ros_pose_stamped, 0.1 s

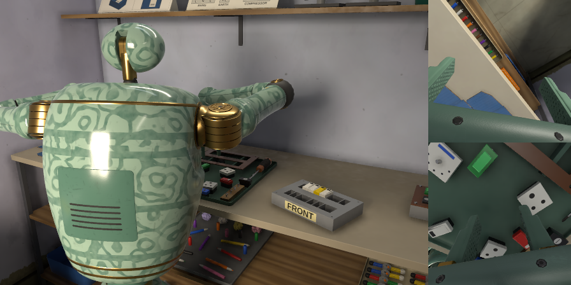R 519 -132 103, 0 -1 -100, 45 -89 1, 50. L 438 351 125, -1 0 -100, -37 93 0, 110. Base. Camera -815 -396 595, 93 18 -31, 18 -98 -2
right_pose: {position: {x: 0.5187, y: -0.1320, z: 0.1034}, orientation: {x: 0.973, y: 0.232, z: -0.003, w: 0.005}}
right_gripper: {position: 0.0503}
left_pose: {position: {x: 0.4376, y: 0.3512, z: 0.1251}, orientation: {x: 0.189, y: -0.982, z: 0.000, w: 0.003}}
left_gripper: {position: 0.1100}
base: {forward: 0.0000, left: 0.0000, turn_left: 0.000}

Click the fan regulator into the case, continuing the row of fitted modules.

right_pose: {position: {x: 0.5405, y: -0.0778, z: 0.1008}, orientation: {x: 0.923, y: 0.385, z: 0.001, w: 0.003}}
left_pose: {position: {x: 0.4377, y: 0.3511, z: 0.1255}, orientation: {x: 0.189, y: -0.982, z: 0.001, w: 0.003}}
